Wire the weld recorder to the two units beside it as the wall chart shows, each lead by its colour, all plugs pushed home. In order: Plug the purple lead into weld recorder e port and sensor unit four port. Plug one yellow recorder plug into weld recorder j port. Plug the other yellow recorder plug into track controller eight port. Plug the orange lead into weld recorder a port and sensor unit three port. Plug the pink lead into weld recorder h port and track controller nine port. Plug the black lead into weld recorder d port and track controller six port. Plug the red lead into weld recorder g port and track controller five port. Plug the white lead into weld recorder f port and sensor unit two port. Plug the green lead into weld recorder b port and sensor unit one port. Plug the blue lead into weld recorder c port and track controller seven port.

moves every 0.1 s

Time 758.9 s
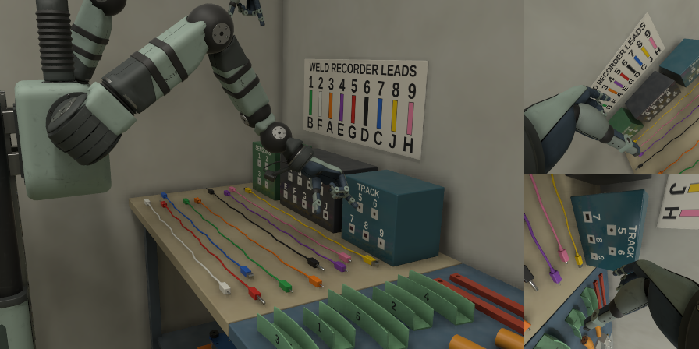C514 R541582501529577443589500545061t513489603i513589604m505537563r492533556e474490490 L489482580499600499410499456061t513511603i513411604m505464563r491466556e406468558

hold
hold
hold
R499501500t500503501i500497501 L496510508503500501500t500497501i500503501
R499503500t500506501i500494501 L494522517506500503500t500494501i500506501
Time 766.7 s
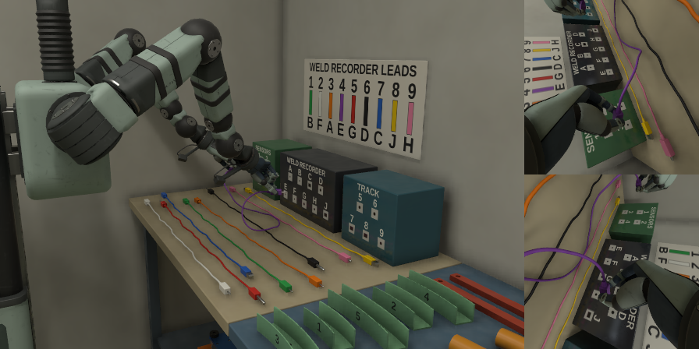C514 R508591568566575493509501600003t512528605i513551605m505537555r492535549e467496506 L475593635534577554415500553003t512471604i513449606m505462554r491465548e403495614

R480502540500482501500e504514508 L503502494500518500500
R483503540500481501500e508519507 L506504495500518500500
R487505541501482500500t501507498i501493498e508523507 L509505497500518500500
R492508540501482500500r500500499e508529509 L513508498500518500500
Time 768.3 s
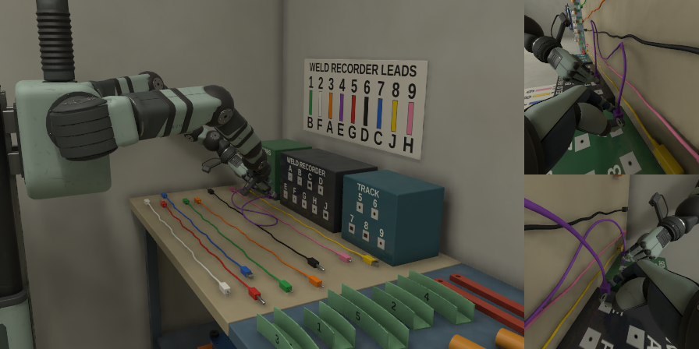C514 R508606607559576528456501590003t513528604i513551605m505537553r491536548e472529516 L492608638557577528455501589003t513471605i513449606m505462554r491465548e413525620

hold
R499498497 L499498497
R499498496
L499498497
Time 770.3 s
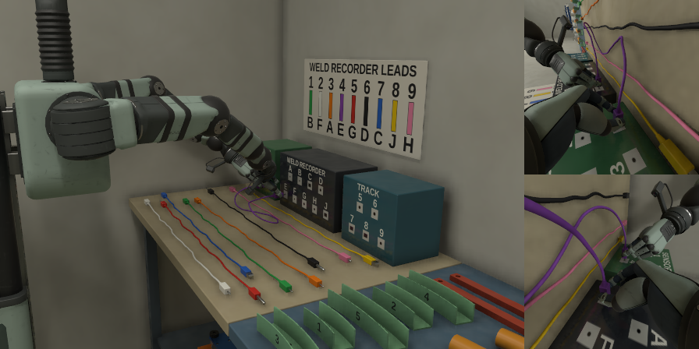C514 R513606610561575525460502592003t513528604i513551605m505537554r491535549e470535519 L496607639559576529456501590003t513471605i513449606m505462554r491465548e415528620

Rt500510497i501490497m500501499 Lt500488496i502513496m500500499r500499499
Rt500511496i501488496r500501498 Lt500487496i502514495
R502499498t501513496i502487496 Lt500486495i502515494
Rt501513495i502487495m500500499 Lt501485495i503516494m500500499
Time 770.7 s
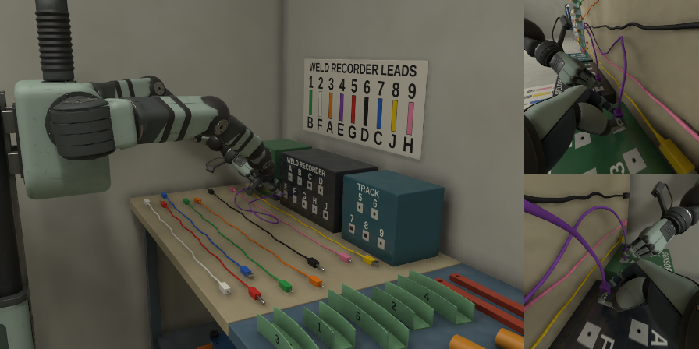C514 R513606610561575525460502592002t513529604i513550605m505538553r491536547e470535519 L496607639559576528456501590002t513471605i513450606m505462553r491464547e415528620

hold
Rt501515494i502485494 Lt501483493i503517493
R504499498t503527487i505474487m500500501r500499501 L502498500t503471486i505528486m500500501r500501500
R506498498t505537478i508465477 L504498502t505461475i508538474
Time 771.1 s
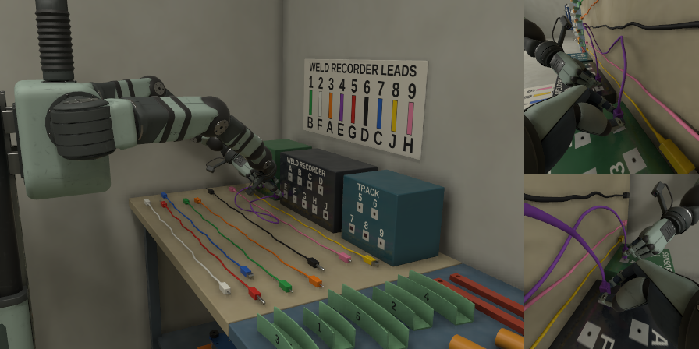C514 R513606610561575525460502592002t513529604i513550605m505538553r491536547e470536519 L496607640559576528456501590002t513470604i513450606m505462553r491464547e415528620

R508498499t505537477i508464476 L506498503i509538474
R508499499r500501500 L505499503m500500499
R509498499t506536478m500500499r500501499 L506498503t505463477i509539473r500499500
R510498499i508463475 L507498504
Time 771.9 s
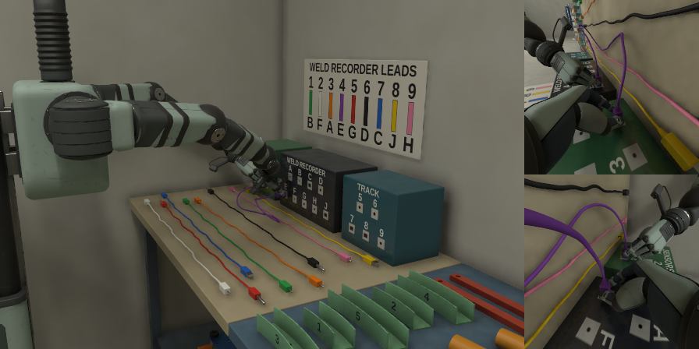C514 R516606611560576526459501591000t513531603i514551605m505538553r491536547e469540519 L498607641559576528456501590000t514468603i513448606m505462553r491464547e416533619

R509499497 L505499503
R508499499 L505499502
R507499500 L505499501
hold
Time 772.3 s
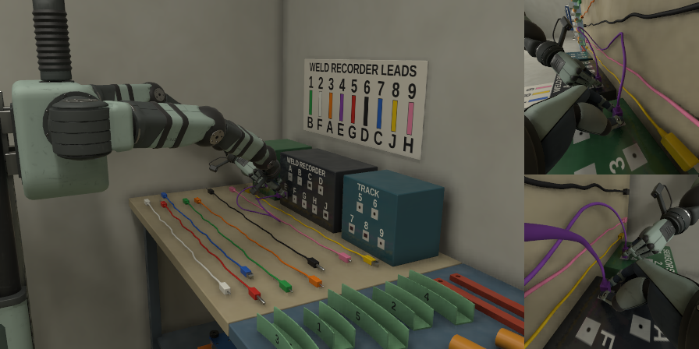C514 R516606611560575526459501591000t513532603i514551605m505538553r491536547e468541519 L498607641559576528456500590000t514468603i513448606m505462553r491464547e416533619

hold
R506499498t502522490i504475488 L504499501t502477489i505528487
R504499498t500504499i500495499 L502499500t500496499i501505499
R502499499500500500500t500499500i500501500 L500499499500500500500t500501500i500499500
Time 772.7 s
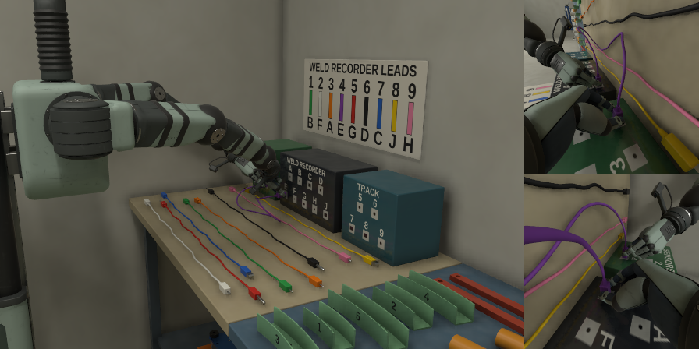C514 R516606611561575526460502591001t513530604i514551605m505538553r491536547e469540519 L498607641559576528456500590001t514469604i513448606m505462552r491464547e416532619

R499498498 L498498498
R492490495 L492491496t500500499i500499499
R484480490t500500499i500500499 L484481492500499500500i500499500
R478472480501504500500t500496500i500503500 L475472488500496499500t500503500i499497500
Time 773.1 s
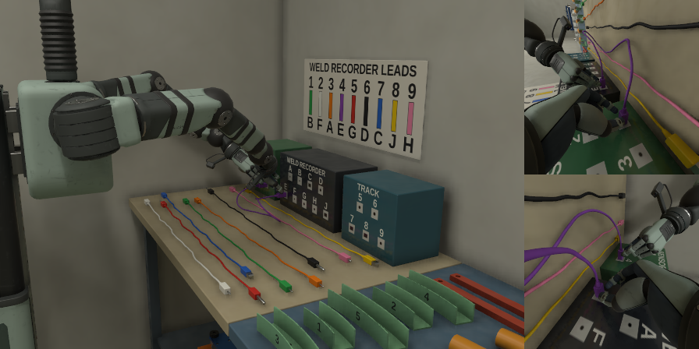C514 R513601609561575525460501592003t513530603i514553605m505538553r491536547e471530518 L495603639558576529455501589004t514470603i513446606m505462552r491464547e414524620

R478471469501508500500t500492500i500505500m500499504r500499503e507450484 L469470486500491499500t499508501i499495500m500501504r500501503
R484477460501513500500t499493501i499504500m500498506r500499504e507457479 L471476489500487499500i499497500m500502506r500502505
R493485455501516500500i499501500m500499507r500499504 L477485493500484499500i500499499m500502506r500502506e483471497
R505491454501517500500m500500505r500499505 L485492498499482500500m500500502e487481498
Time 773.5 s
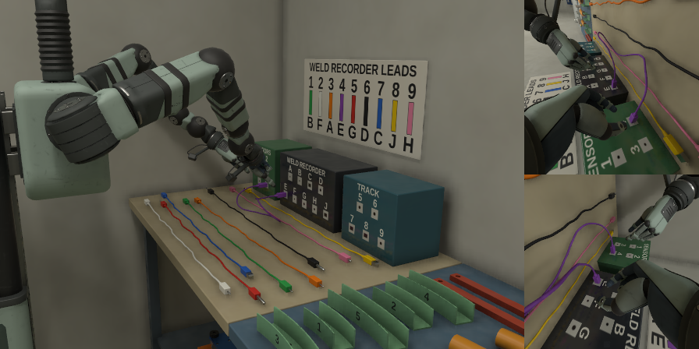C514 R507592591565574514480499598012t513522604i513557605m506536559r492535551e474510509 L483593636553575540437502578012t513478604i513442605m505465558r491466553e406505619

R514495455501518500500m500501503r500499504 L491495501499482499500m500500502r500501503
R520497455501519499500m500500502r500499504 L495497504499483499500t500501500m500500502
R522499455501518499500m500500502 L497498505499483499500m500500502
R524499455501518499500 L499497505500482498500m500500502r500500501
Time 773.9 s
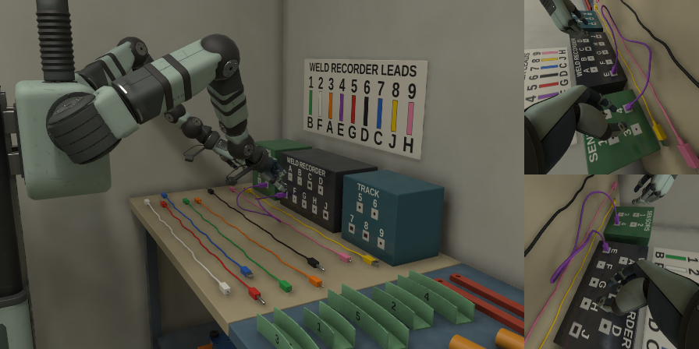C514 R516591571568574497507497600012t512522604i513557605m506536562r492534555e476503501 L481593639542575552419505559012t513478604i513442605m506464560r491466555e403500617

R526499455501519500500 L501498505500482498500
R527499456502519500500e510501484 L501499506499482499500
R526500456502518499500e510502484 L501500506499482499500m500499501
R526500456501518499500e509503486 L501499506500483499500
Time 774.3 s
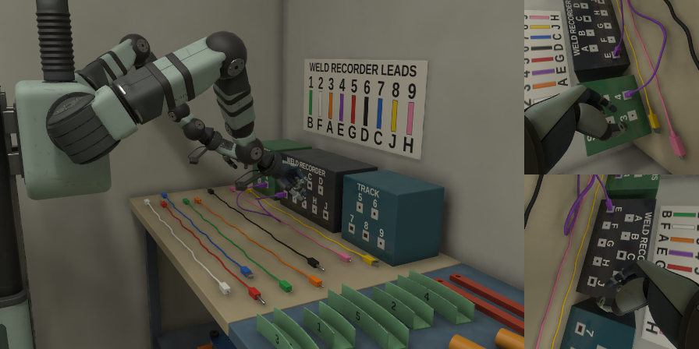C514 R528591551565574481535494594012t512522604i513557605m506536562r492534555e480502494 L481593642528575560406507534013t513479604i513442605m506464561r491466556e406498615

R526499456501518499500 L501499507500483499500
R526499456501518499500 L501499507500482498500
R526499456502518499500 L501499506499482498500m500500501
R527499456502519499500 L501498507499482499500
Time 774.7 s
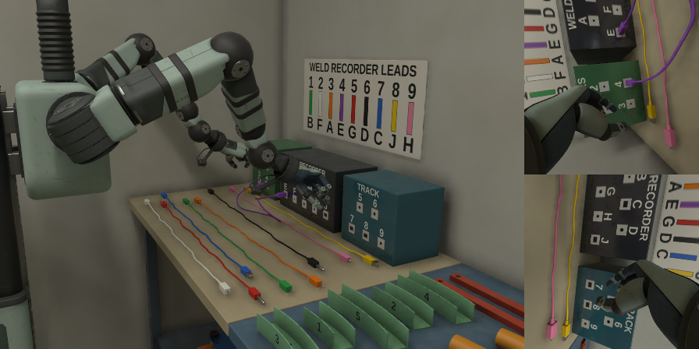C514 R540590532559574466559490580012t512522604i513557605m506536562r492534556e483503487 L481593646512575565401509508013t513479604i513442605m506464562r491466556e410498612

R527500456501519499500 L501499507500482499500
R527503458501518500500e509511487 L501502507500482499500
R527508460502516500500 L503505508500483499500
R526518467502514499500 L505515509500483498500
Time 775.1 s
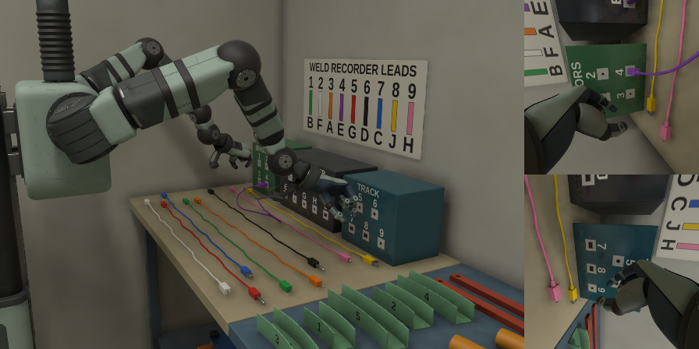C514 R552593514548575454577488562012t512522604i513557605m506536562r492534556e487507481 L482595650496575566402511482013t513479604i513442605m506464563r491466556e417501608

R524525475501512499500 L508525510499484498500
R519526483500509499500 L508528509499488499500
R513523490500506500500 L506525507500492500500
R506512495 L502514503
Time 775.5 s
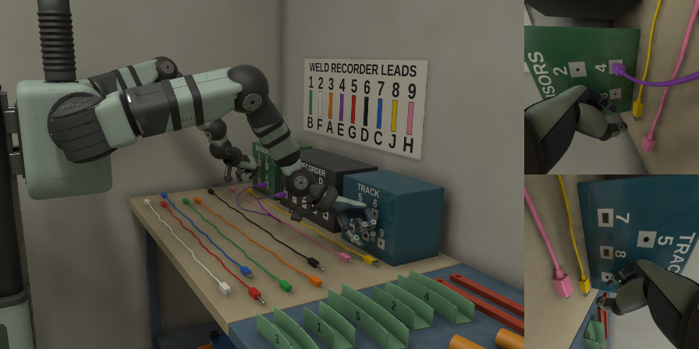C514 R559604507542575449584488552012t512522604i513557605m506536562r492534556e490517483 L485607654486576563407511466013t513479604i513442605m506464563r491466556e426514606

L499504500
R498498499500500499500
L499499499500500499500
R499500500
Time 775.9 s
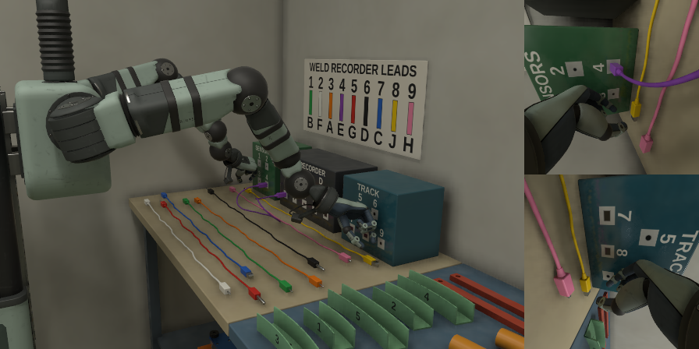C514 R559604507543574449584487552012t512522604i513557605m506536562r492534556e490519483 L485607654486576563407512466013t513479604i513442605m506464563r491466556e427516606

hold
L499499499
R499499500
hold
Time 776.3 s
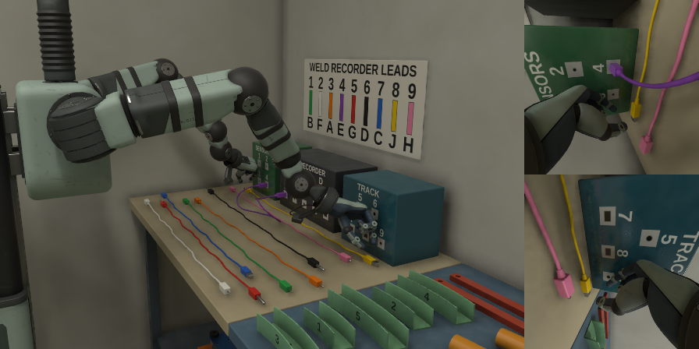C514 R560604507543574449584487552012t512522604i513557605m506536562r492534556e490519484 L485607654486576563407512466013t513479604i513442605m506464563r491466556e427516606

R498499500
hold
R499499500
hold
R501505500 L501504500500499501500
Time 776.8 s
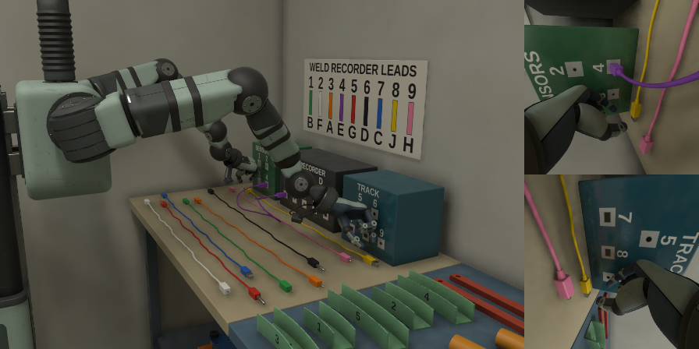C514 R559604507543574449584487552012t512522604i513557605m506536562r492534556e490519484 L485607654486576563407512466013t513479604i513442605m506464563r491466556e427516606

R503515500 L504514500499498503500
R503521500 L505520500499497503500
R502521500 L503521500
R500515500 L500515499
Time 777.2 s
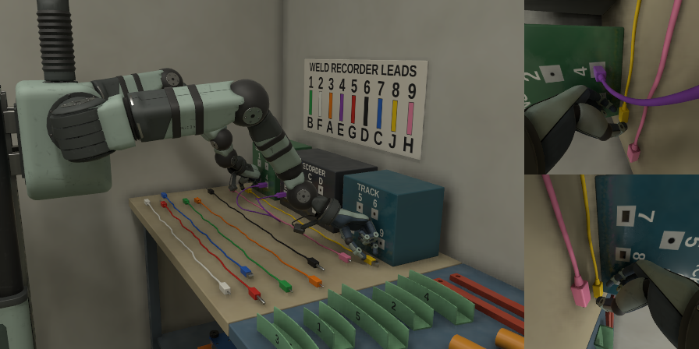C514 R561611508543574449584487552012t512522604i513557605m506536562r492534556e491525486 L487613654482576562408508463013t513479604i513442605m506464563r491466556e431523604

R498506499 L498506499
Ri500501500
hold
Rt501499500 L499500500
Rt501503500i500497500 Lt501498500i500502500
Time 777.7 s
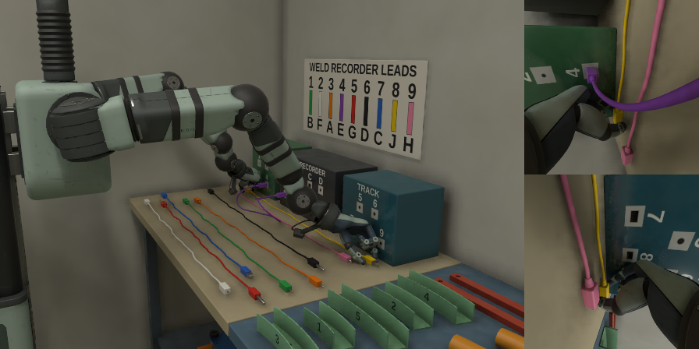C514 R561614508543574449584487552012t512522604i513557605m506536562r492534556e491527486 L487616654482576562408508463012t512478604i513442605m506464563r491466556e431525604

Rt501504500i500496500 Lt501496500i500504500
Ri500495500
Rt500504500i500495500 Lt501496500i500504500
Ri500495500 Lt501496500i500504500
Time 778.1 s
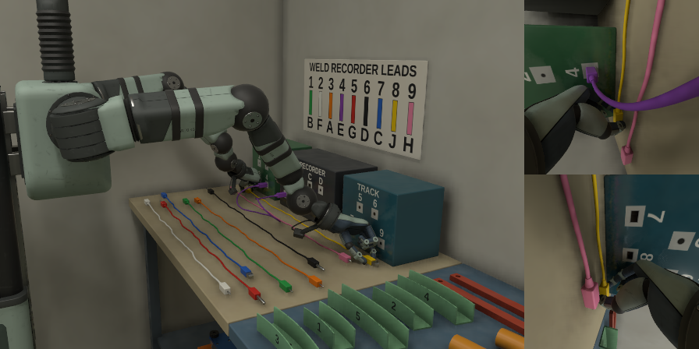C514 R561614508543574449584487552006t512526604i513553605m506536562r492534556e491527486 L487616654482576562408508463007t511475604i513446605m506464563r491466556e431525604

Rt500503500i500495500 Lt501496500i500504500
Rt501500500i500499500 Lt501496500i500504500
Rt501505499i501494498m500500499r500500499 Lt501499500i500501500
Rt502510497i502489496m500500497r500500497 Lt502494498i501506498m500500499r500500499
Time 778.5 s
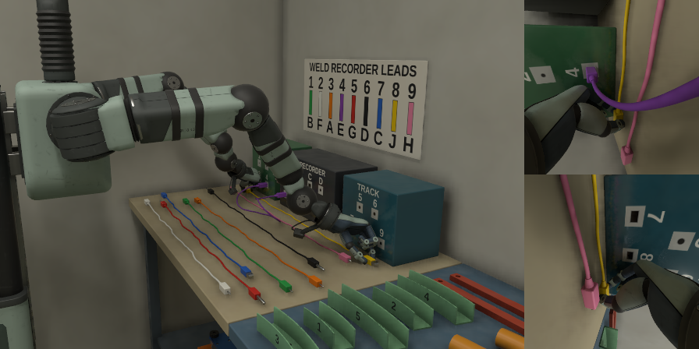C514 R561614508543574449584487552004t512526604i513550606m506536562r492534555e491527486 L487616654482576562408508463004t511473605i513448606m506464563r491466556e431525604

Rt502514496i503486495 Lt502490496i502511496m500500497r500500497
R497494499i502488495m500500497 L497493498500501500500t502493498i501507498
R493483497500499500500t502514495i502487495m500500497r500500498 L494482494t502495499i501504499m500500497
R487470495500495500500r500500498e500471484 L492471485500504500500t501495499m500500497r500500498e490473504
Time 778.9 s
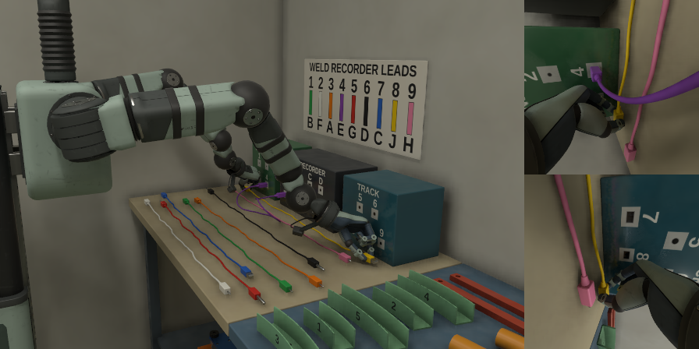C514 R560612508543574449584488552002t512527604i514549605m506536559r492534553e491524485 L486614654482576562407508463003t512472604i513450605m506464560r491466553e430521605

R480460492499489500500t501512496i501489496m500500497r500500498e498459474 L492464472500509501500r500500498
R476460492499485500500t501507498i500493498r500500498 L493463463500513501500m500500497r500500498
R477467493499483501500i501494498m500500497r500500498 L496467457501516501500i500506498r500499498
R481476495498482501500t501508498i501492498r500501498 L502474454501517501500i500505498m500500498
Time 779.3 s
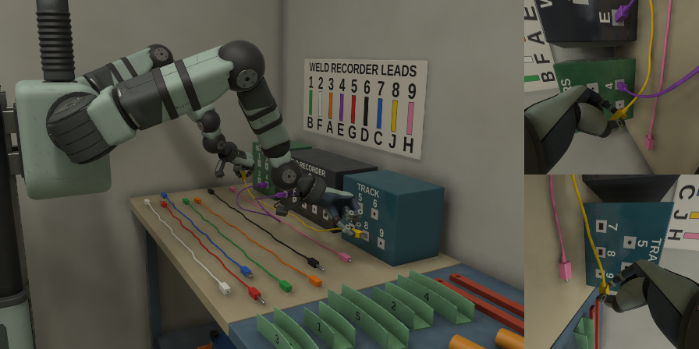C514 R551595505553574458571489569003t512528604i513550605m506537555r492534550e488505473 L484598638493576565402507481003t512472604i513449605m506464556r491466550e424504604

R485484498498482501500t501509498i501490497m500501498r500501498 L507482452500518502500m500499498r500499498
R488491500499482501500t501508498i501492497 L511490451500518502500
R490495501499482501500t501507498i501493498m500501499r500501499 L514495451500519501500r500499499e503493490
R491497501498481500500t501509497i501492497 L516497451500519501500e505497491
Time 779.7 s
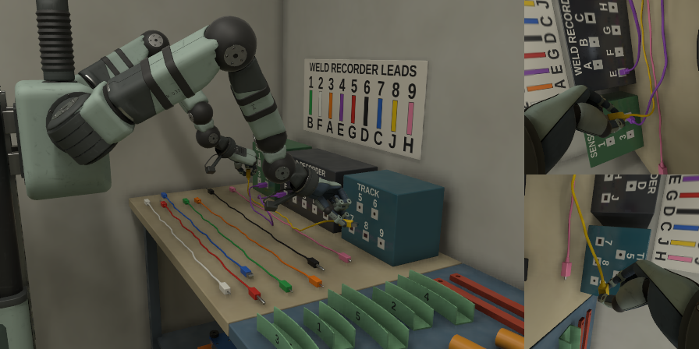C514 R546591505561574471550492586004t512527604i513549605m506538553r492535548e485497462 L489593617510575565401505509003t512472604i513450605m506463554r491465549e423496598

R490498502498481500500t501510497i501491497r500501499 L516499451500519501500
R491499502499482501500t501506498i501494498 L516500451500519501500
R492499502499482501500m500500501r500500501 L515500452500519501500
R492499502499481500500t501507498 L516499452500519501500
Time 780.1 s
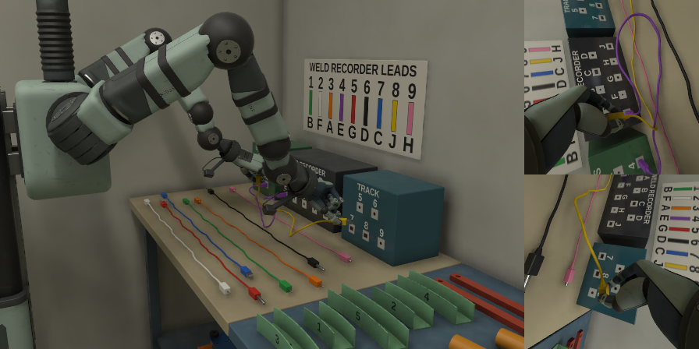C514 R542591506566574487525495597004t512527604i513550605m506538553r492536547e484496455 L497593596527576560407504537003t512472604i513450605m506463554r491464548e427495592

R492499503498481500500t501506498 L516499452500519501500
R493500503498482500500 L517500453500519501500e509506490
R495501504499482500500 L518502456500519501500
R499503506499482501500 L521503459499519501500
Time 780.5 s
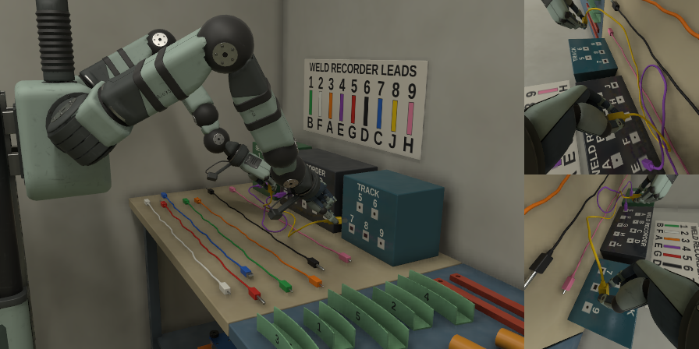C514 R540591508568574502500497600004t513527604i513550605m506538554r492536548e484498451 L505593577540576552420502559003t512472604i513449605m506463554r491464548e431497586

R502505507498482501500 L525504462499519501500
R507508509498482501500 L528508466500519501500
R512512512498482501500 L530511470500519501500t500495499
R516516514499484500500 L531515480500516500500t500494498i501506498
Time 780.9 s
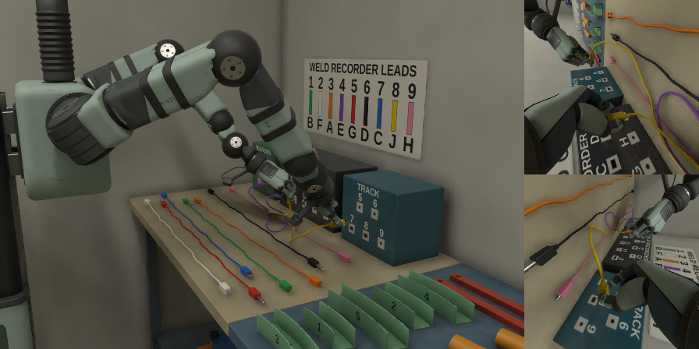C514 R543595513563575520470500595004t513527604i513550605m506538554r492536548e488505454 L519596559553577537443500582004t512472604i513449605m506463554r491464548e438505581

R520520514499488500500t500507498 L530520492500512500500t500492498i501508498m500500499r500500499
R521521513499492500500t500509498i501492498 L526522502500509500500t501491497i502509497
R519519512500495500500t501510498i502491497m500500499r500500499 L521519508499505500500t502489497i502510497
R512513508500497500500t501511497i502489496 L513513508499503500500t502488496i502512496
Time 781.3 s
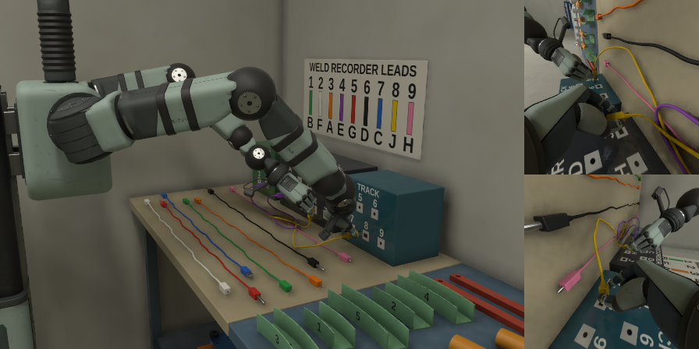C514 R553604519559576528457501590003t512528604i513550606m506538554r492536548e493520460 L531606558557577529455500589003t511471604i514450605m506463554r491464548e443520579

R504505503t501506498i501493497 L504505504t502488496m500500499r500499499
Ri500494498 L499500501500500499500t502490497i501510497
Rm500500501 Lt501495498i500506498
Rr500500501 Lt501496499i500505498m500500501r500500501
